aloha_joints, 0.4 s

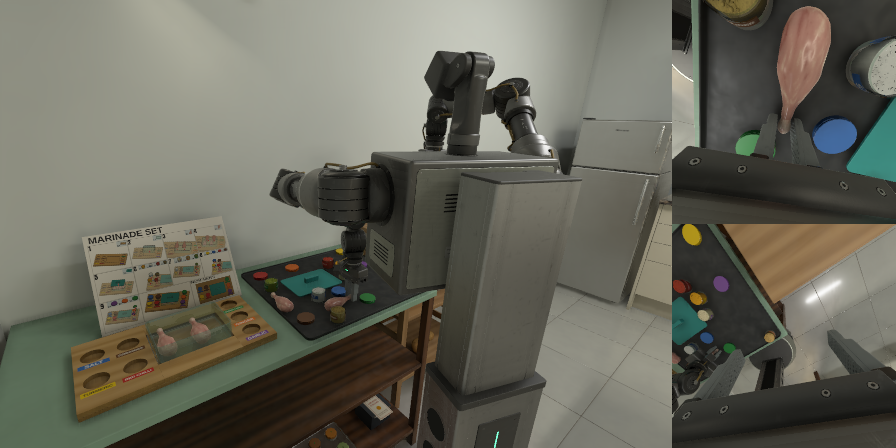R joints 133 25 -129 88 -75 39 145, 561 -279 1178, 0 0 -100, 0 -100 0, 110. L joints 84 10 -117 106 -64 -13 116, 417 92 805, 0 0 -100, 93 37 0, 19. Torso joints 764. Base. Camera -564 490 1402, 90 -31 -30, -31 -95 3
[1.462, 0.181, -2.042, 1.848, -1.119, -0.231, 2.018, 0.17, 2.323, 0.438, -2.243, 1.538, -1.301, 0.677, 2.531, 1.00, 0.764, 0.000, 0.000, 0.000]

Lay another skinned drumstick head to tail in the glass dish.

[1.496, 0.191, -2.022, 1.891, -1.144, -0.209, 2.050, 0.07, 2.323, 0.439, -2.242, 1.540, -1.301, 0.676, 2.533, 1.00, 0.764, 0.000, 0.000, 0.000]
